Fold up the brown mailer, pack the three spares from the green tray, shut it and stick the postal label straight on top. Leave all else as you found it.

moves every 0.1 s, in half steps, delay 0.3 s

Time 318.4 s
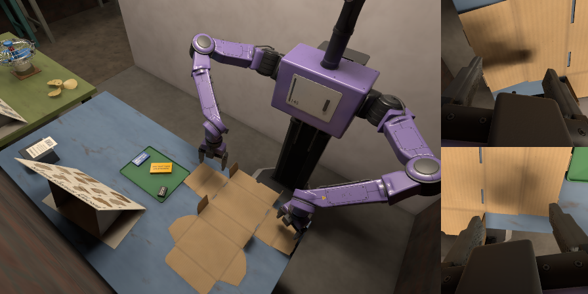C550 R492729412498600493411502545093e484636490 L571740345498600503442497582087e647647345

R478600510e495546473 L516538490502468501500e504516502
R492584503 L506550496e492528499
R501564498 L502548501
R504546495 L496528505
R512524492 L490510508
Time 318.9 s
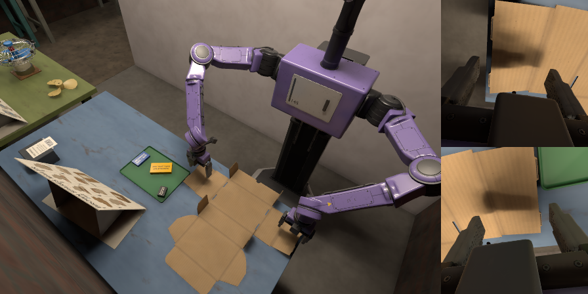C550 R482747415504600498422504562093e483644485 L575747342497600503421496561094e649649345

R518508489 L483502514
R518500489 L483500514
R513500491 L486500511
R507498494
R508496493 L493498506
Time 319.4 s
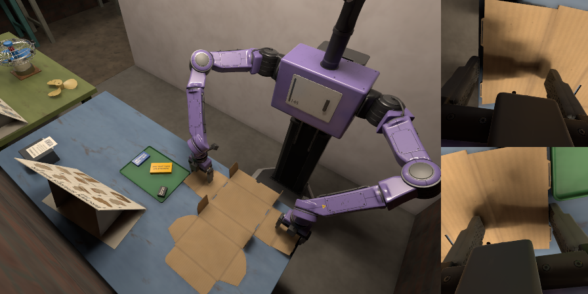C550 R484753413503600497421504561093e483647481 L572751344497600503421496561094e645651345

R515488491495500496500 L498494505503500503500
R521482488494500493500 L502488505506500507500
R532472484492500490500 L506480505508500510500
R540464479491500487500 L506474505509500513500
R548458476488500483500 L503466508510500516500
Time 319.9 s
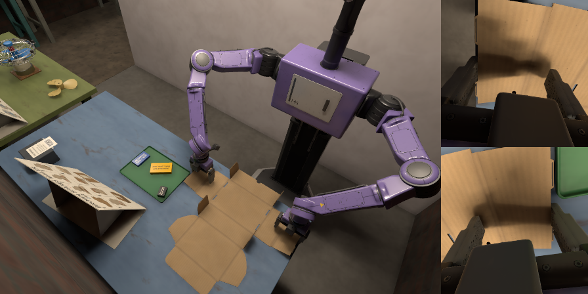C550 R485752413504600497421505562094e483646481 L573750344497600503421496561094e646650345

R551456470486500483500e497496521 L494462513512500517500e544500500
R552458469487500481500e496500523 L485460519514500517500
R544460472486500483500 L480462520514500517500
R531470481491500487500 L482472516
R515486491 L491486509507500508500
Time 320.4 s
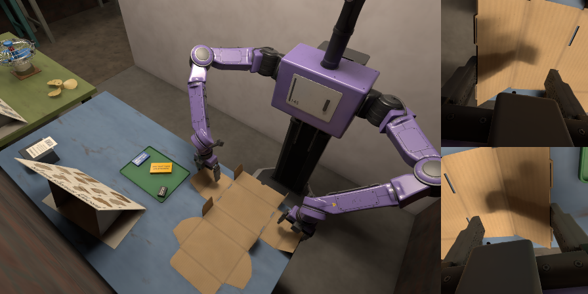C550 R494743408513599489422517561093e483644485 L573742346486599510422483560094e655649345

R495506506494500493500 L510504493506500505500
R476520520493500490500 L527518479506500507500
R466528526493500490500 L537528473507500510500
R464530526493500490500 L536532474507500510500
R470532524493500490500 L532532477507500510500
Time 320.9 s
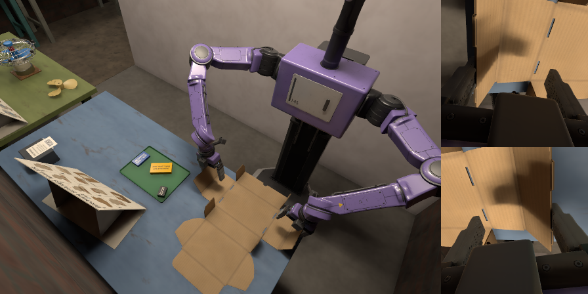C550 R495741407520597483424526559093e482645489 L573740346480597516423474559094e659650345

R473528521493500492500 L527528479506500507500
R480520515495500496500 L520520485504500506500
hold
L503502499
hold
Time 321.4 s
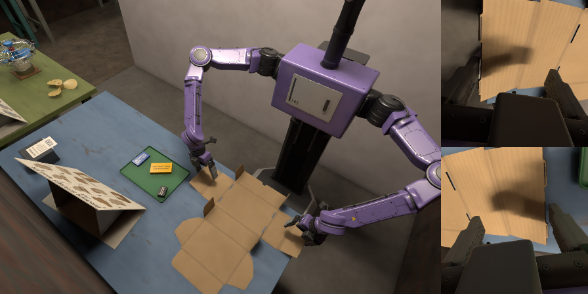C550 R489747412526594479426534558093e482650494 L580746341474594520425467558094e666654346

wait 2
R502506495497500497500 L496502498504500502500
R504510486496500494500 L491504496505500504500
R507510479496500494500 L484502497
R512502475 L478498501e486510498
R516486474501500503500e502496481 L475490506498500499500
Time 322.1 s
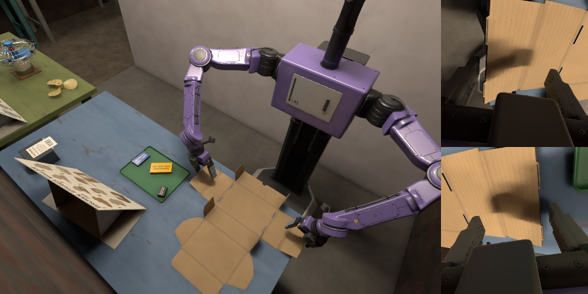C550 R488748412527594478426535557093e482651494 L580747341472594522426465557094e666655347

R519474478506500507487 L476484509494500493486
R526466477512500517500 L472476518488500483500
R531468475519500526460 L468472523481500474460
R528478477525500533470 L470482522475500467500
R521496483527500532468 L477498516475502467471
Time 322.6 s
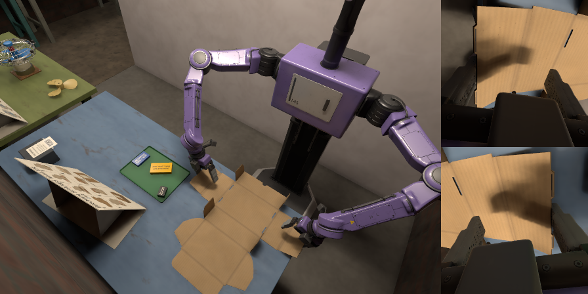C550 R491746407526594479426534558081e482649489 L576745341474594520425467558080e662655346

R502504496523500528500e518472440 L496506500478500470500
R488508508517500521500 L509508491483500479500
R486506511509500513500 L511504490490500489500
hold
hold
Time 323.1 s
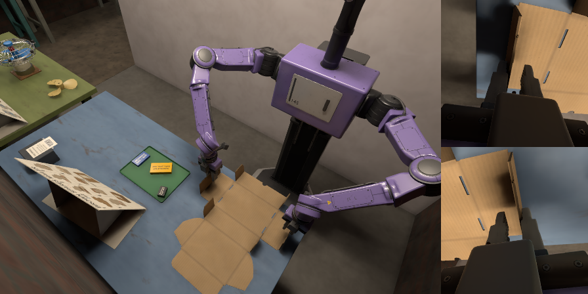C550 R495742404504600496421505562022e486640475 L571742344497600503421496561022e646647345

R500502500500500500492 L500500500500500500492
hold
L500500500
hold
R500502500500500500486 L500500500500500500486
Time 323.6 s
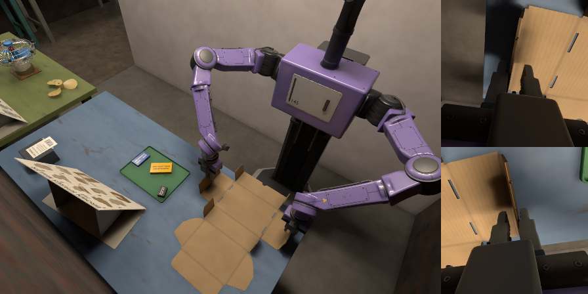C550 R494742405500600499421500562014e486639474 L573742343500600500421500561014e646646345

hold
hold
hold
R497502501 L498498499
R500488500 L497484501
